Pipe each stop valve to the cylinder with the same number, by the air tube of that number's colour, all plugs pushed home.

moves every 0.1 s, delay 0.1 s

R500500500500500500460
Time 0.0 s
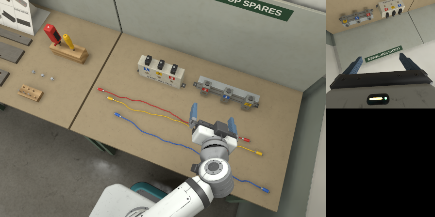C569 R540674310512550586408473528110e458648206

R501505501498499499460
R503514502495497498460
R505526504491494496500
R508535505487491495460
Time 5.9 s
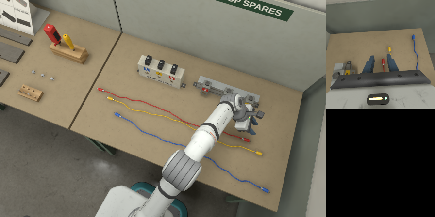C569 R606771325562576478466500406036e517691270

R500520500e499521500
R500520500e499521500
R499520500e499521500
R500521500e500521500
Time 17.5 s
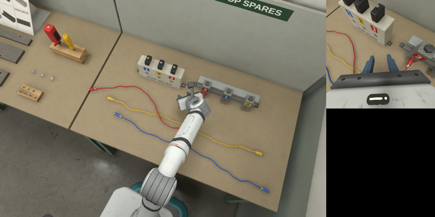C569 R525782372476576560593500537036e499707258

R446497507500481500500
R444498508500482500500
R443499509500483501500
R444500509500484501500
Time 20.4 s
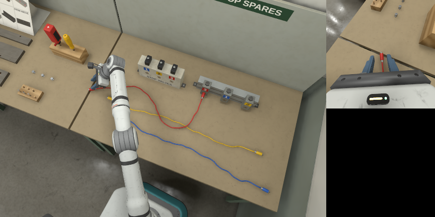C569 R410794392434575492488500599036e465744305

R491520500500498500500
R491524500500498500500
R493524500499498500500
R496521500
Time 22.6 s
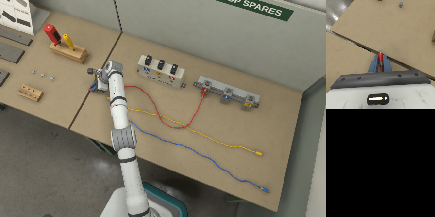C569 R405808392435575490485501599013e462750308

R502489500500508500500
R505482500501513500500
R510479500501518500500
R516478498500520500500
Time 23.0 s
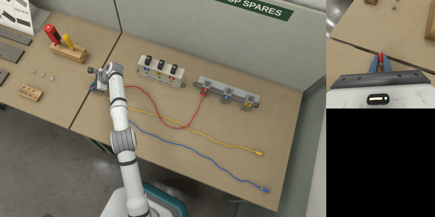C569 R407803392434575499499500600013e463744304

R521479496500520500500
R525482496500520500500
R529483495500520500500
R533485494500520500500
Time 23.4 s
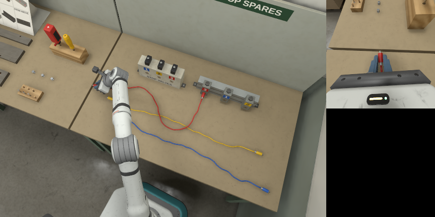C569 R416795391436574519528500596013e468729293

R536487493500519500500
R539488492500519499500
R542489492500520499500
R544490492500520500500
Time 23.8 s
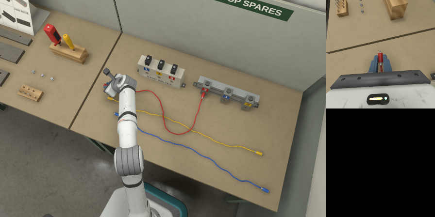C569 R431790388444574536554500584013e473718281

R546492492500520500500
R547494492500520500500
R548495491500520499500
R548496491500520499500
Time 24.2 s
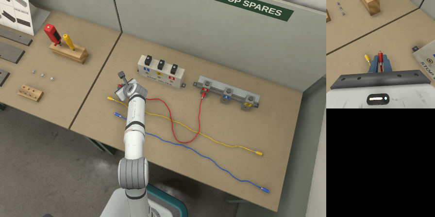C569 R451786385456574551576500565013e479710270

R547497492500520500500
R548499493500519500500
R547501494500520500500
R546502495500520499500
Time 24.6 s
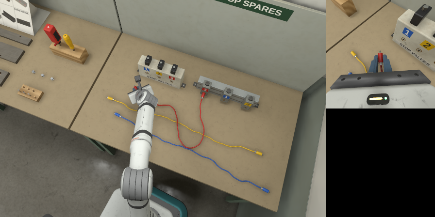C569 R471786382472574561591500542013e482706261

R544503495500520499500
R542504497500520500500
R539507498500520500500
R536508499500520499500
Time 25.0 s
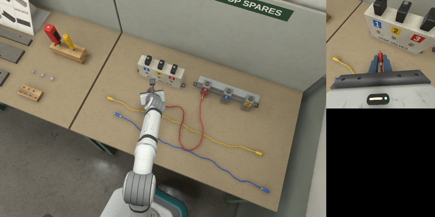C569 R489787381490574567599501514013e485705257

R533509500500520499500
R529511502499520500500
R525513504499520500500
R519512505500518500500
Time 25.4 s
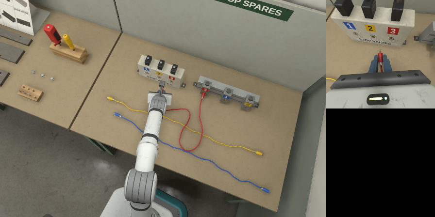C569 R502791381510574566599500485013e485705259

R513511505501516500500
R509508505501512500500
R505505504500508500500
hold
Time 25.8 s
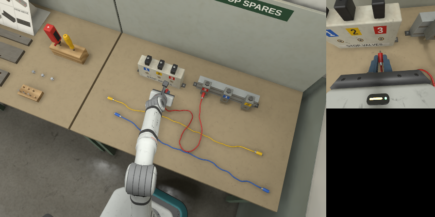C569 R507795383522574564594501467013e485708264

hold
hold
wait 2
R503499504
R505497508
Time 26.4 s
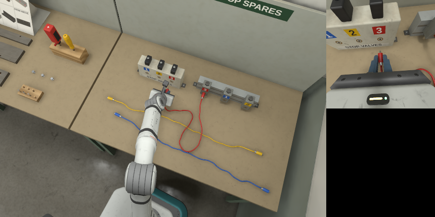C569 R507796384524574563593501464013e485708265

R507497512
R507498514500500499500
R507499514
R506499513
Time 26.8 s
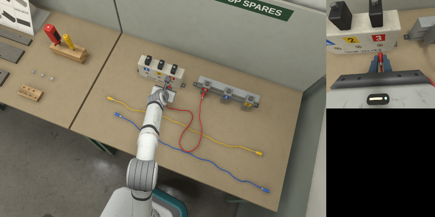C569 R510795389524574563593500464013e486710268

R505499511
R504499510
R504500510501500500500
R505499512
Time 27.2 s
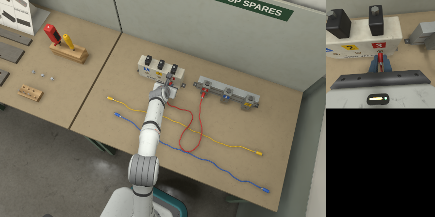C569 R512795393524574563593500464013e487712272

R506500514502500499500
R506500516503500499500
R505499513
R505499513504500499500
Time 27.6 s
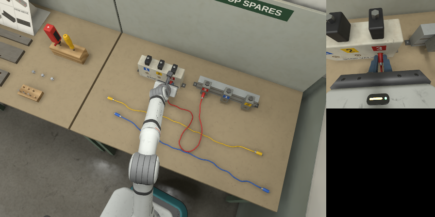C569 R512795395524574562593500464013e487713274

hold
hold
hold
R504500508502500499500
R502500504501500500500
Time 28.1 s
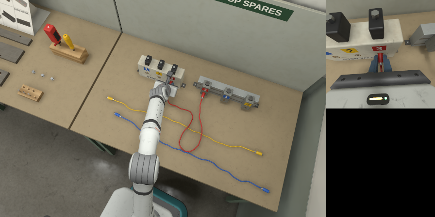C569 R512795395524574562593500464013e487713275

R501500501
R500500498
R500500498500500500500
hold
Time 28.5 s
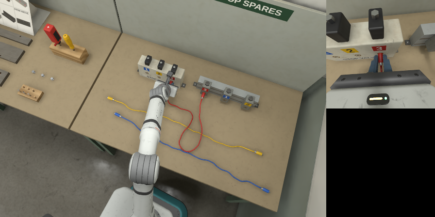C569 R512795395524574563593500464013e487713274

hold
R500500498500500500523
hold
hold
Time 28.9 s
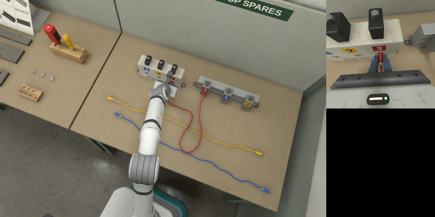C569 R512795395524574563593500464013e487713274

hold
hold
hold
hold
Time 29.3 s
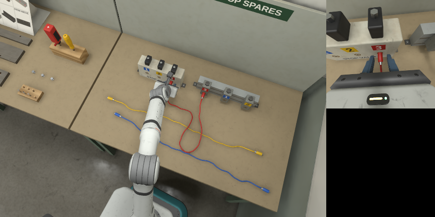C569 R512795394524574563593500464036e487713273

hold
R497494496500497500500
R495489492500493500500
R493485489499488500500
R490485489499484500500
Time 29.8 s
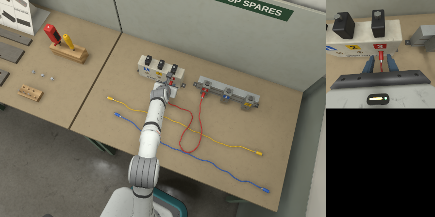C569 R511792392520574564595500470036e487711271

R487484490500481500500
R484484489500480500500
R480486490500480500500
R476488490500481500500
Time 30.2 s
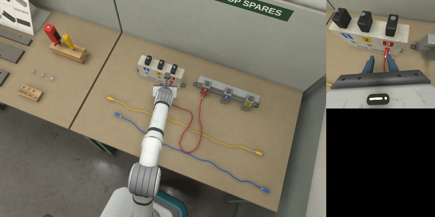C569 R505786387503575567600500496036e488708264

R472490491500481501500
R469491491500480501500
R465494492500480500500
R461496492500481500500
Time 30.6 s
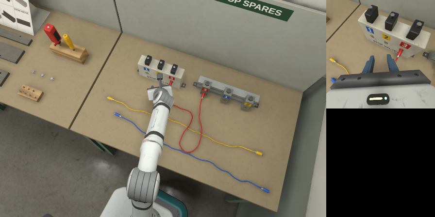C569 R493782383484574565597500524036e487706260

R457498493500481500500
R455500494500480500500
R453503495500480500500
R451505495500481501500
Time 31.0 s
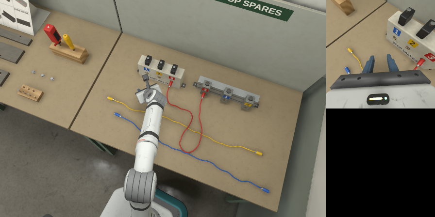C569 R475781381467575558587500550036e485706259

R450507495500481501500
R451509496500481500500
R453511497500481500500
R455512497500481500500
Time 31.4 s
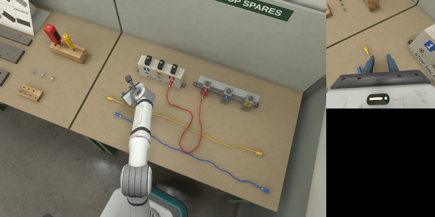C569 R457784379454575548572500569036e482707263

R460514497500481501500
R465515498499481501500
R474515498500483500500
R482512499500485500500
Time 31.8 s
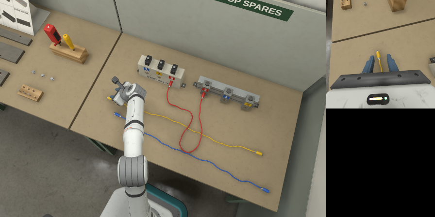C569 R440790378443575534551500586036e478711272

R491508499500489501500
R497506500500493501500
hold
hold
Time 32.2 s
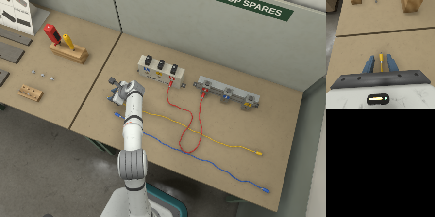C569 R435794377437574523535500594036e477715277

R500500499
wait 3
R498505501
R496512502
R494520503500500499500
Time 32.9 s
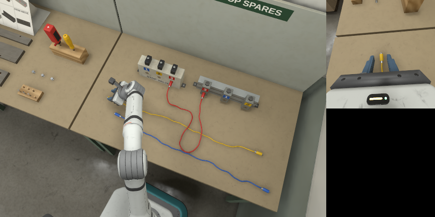C569 R435795377437574524535500594036e477715278

R494524503
R495523502
R496520501
R498514500
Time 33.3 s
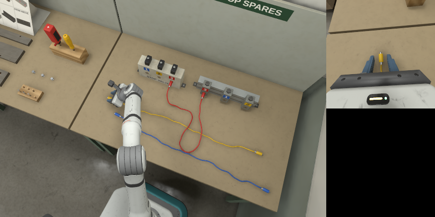C569 R432804379438575523535500594036e475718282

R499509500
R500504500
hold
hold
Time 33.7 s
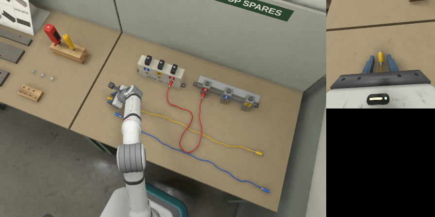C569 R432808379438575524535500594036e475719284

hold
hold
R500499500500500500464
hold
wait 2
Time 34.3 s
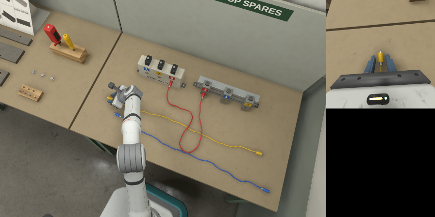C569 R432808379438575524535500594025e475719283

hold
R500500499
hold
hold
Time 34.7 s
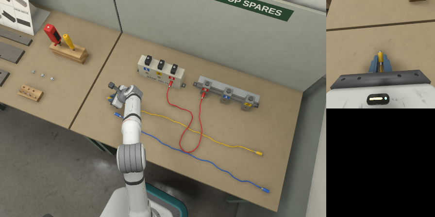C569 R432808379438575524535500594013e475719283

hold
R501494501500504500500
R502487501500508500500
R505478501500513500500
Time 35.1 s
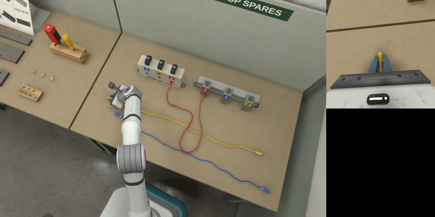C569 R432807379439575526539500592013e475719283

R509475502500517500500
R515474502500519500500
R518476501500519500500
R522479501500519499500
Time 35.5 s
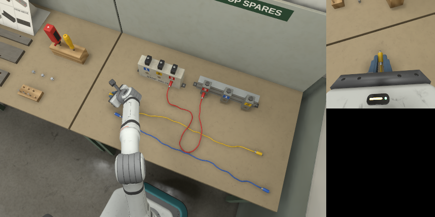C569 R437797379446575540560500580013e476713274

R524482501500519499500
R527484502500519500500
R530487502500519500500
R532489502500519499500
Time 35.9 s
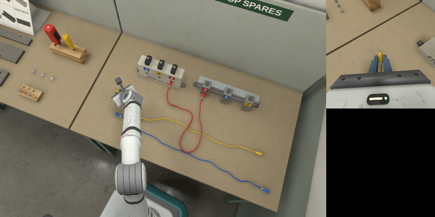C569 R445790380458575551577500564013e477708265

R533491501500519499500
R534493502500519500500
R534495503500519500500
R534498504500519500500
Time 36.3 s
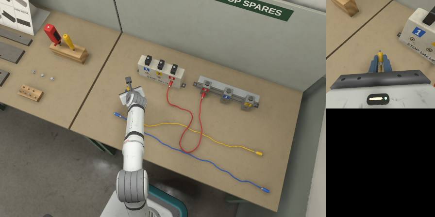C569 R461786381475575562593500537013e479706260

R534499504500519499500
R533502504500519499500
R531504505500519500500
R530507507500519500500
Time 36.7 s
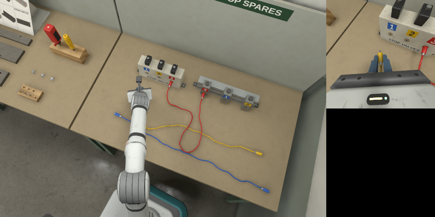C569 R475786383493575566599500511013e480705258

R529509508499519500500
R526511509500520500500
R522513509500519499500
R517514510500517499500
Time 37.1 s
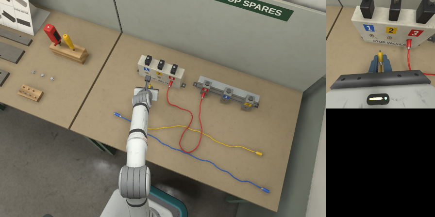C569 R486790386511575565599500484013e480707263

R513513509501515500500
R509510507501511500500
R504506504500507500500
R501503502
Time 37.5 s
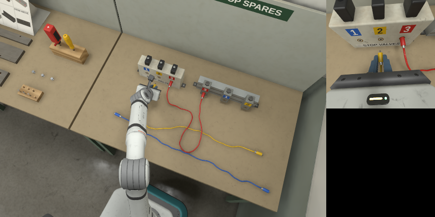C569 R491795390523575562594500466013e479710269

R500501500500501500500
hold
hold
hold
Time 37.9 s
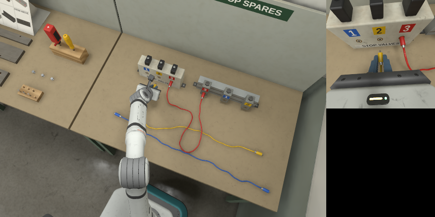C569 R491796390524575562593500464013e479710270

R503499504
R505498509
R507498513
R507498514
R506499513
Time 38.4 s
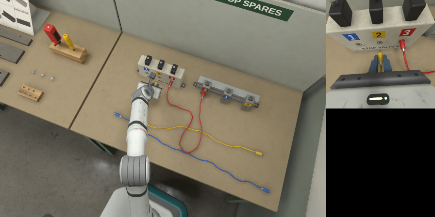C569 R493795393524575562593500464013e480712272

R505500512
R505500511
R505500510
R504499510
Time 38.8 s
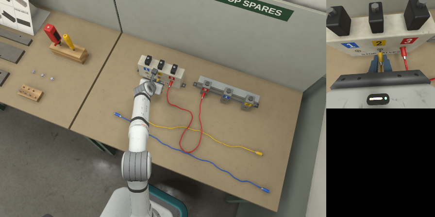C569 R495795398524575562593500464013e481714277

R505499512502500500500
R506499515
R507500516504500499500
R506500514
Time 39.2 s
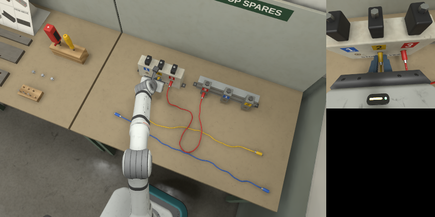C569 R496795400524575561593500464013e481716279

hold
hold
R504500509502500499500
R502500504501500500500
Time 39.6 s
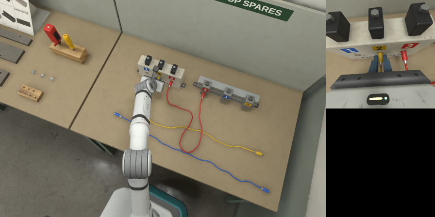C569 R496795401524576561593500464013e481716279

R501500501501500500500
R500500499
R500500498500500500500
hold
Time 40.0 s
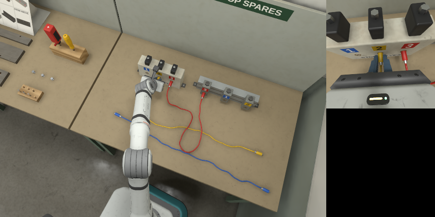C569 R496795401524576561593500464013e481715278

hold
R500500498500500500523
hold
hold
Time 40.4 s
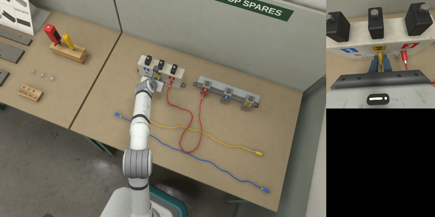C569 R496795401523576561593501464014e481715278

hold
hold
R499500500
hold
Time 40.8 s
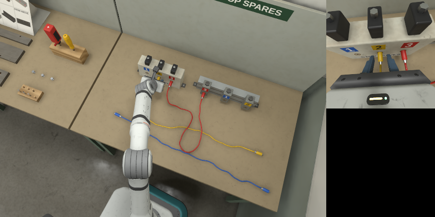C569 R496795400523576561593501464036e481715278

hold
hold
R500494496500503500500
R499488491500507500500
R501483485500513499500
